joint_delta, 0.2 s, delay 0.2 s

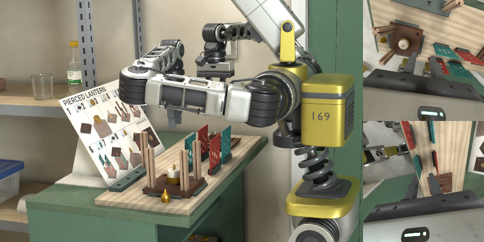R joints 126 53 -102 126 -63 92 -22, 319 -185 1074, 0 0 -100, 100 5 0, 29. L joints 99 19 -81 103 102 -99 89, 372 17 1045, -1 0 -100, 4 -100 0, 34. Torso joints 399. Base. Camera -365 1546 1440, 41 -88 -23, -91 -42 -4

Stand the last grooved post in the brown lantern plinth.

R501500501499502501499500 L511391472225464495330503 T499 B500500500
